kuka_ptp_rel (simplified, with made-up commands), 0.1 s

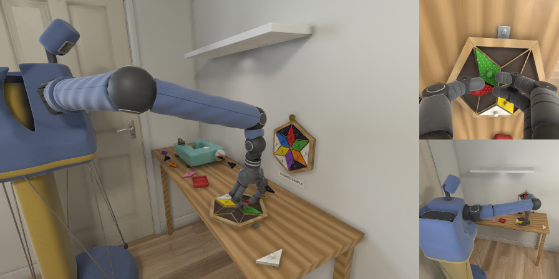R joints 104 73 -122 81 -74 14 -77, 664 -742 856, -5 12 -99, -100 7 6, 17, tips 0 -20 159, 15 20 160, -15 18 160. Torso joints 710. Base. Camera 162 -1351 1355, 47 84 -27, 87 -50 -4

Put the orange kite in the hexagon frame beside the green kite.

PTP_REL {A1 1.10, A2 1.71, A3 1.17, A4 5.28, A5 0.11, A6 -4.52, A7 5.58}
GRIP(16.6)
